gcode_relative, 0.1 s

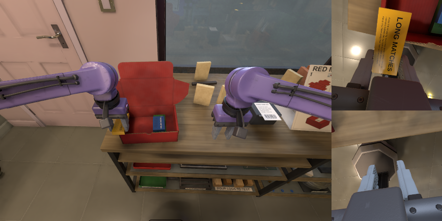R 407 -190 933, 0 0 -100, 0 -100 0, 36. L 442 171 930, 2 1 -100, 1 -100 -1, 44. Base. Head 0 46. Camera 130 1 1338, 70 0 -72, 0 -100 0

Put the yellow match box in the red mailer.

T2 G91 G1 X18.5 Y-12.6 Z-10.1 A0.4 B-1.6 C0.2 S42.9
